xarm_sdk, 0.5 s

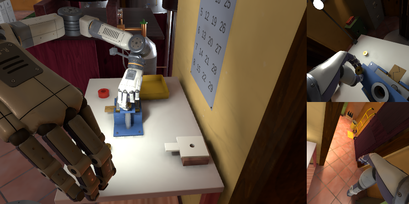R 623 -35 399, 0 0 -100, 100 0 0, 96, tips 15 -12 123, 21 106 124, 4 106 125, -13 107 122, -28 104 102. L 446 437 127, 0 0 -100, -10 99 0, 23, tips 15 -27 124, 23 -65 125, 6 -65 124, -10 -41 58, -22 -41 52. Base. Camera 785 -161 598, -30 77 -56, 92 38 3
right.set_servo_cartesian([623.5, -35.0, 398.8, -180.0, 0.0, 90.0])
right.set_gripper_position(850)
right.move_thumb(15.0, -12.0, 123.1)
right.move_index(21.1, 105.6, 124.2)
right.move_middle(3.9, 106.3, 125.3)
right.move_ring(-12.5, 106.7, 121.6)
right.move_little(-28.1, 104.4, 102.2)
left.set_servo_cartesian([445.8, 436.5, 126.7, 179.9, -0.3, -174.1])
left.set_gripper_position(203)
left.move_thumb(14.8, -27.2, 123.9)
left.move_index(23.5, -65.3, 124.8)
left.move_middle(6.2, -65.1, 124.4)
left.move_ring(-10.0, -41.1, 57.5)
left.move_little(-21.7, -40.9, 52.4)
base.move(0.0, 0.0, 0.0)

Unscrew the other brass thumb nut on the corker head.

right.set_servo_cartesian([623.8, -35.2, 398.6, -180.0, 0.0, 90.0])
left.set_servo_cartesian([446.1, 436.5, 127.0, 180.0, 0.0, -115.7])
left.set_gripper_position(70)
left.move_thumb(16.5, -48.2, 116.9)
left.move_index(22.4, -55.3, 121.8)
left.move_middle(5.8, -56.2, 120.5)
left.move_ring(-9.9, -42.8, 55.6)
left.move_little(-21.6, -41.6, 51.1)
base.move(0.1, 0.1, 0.0)
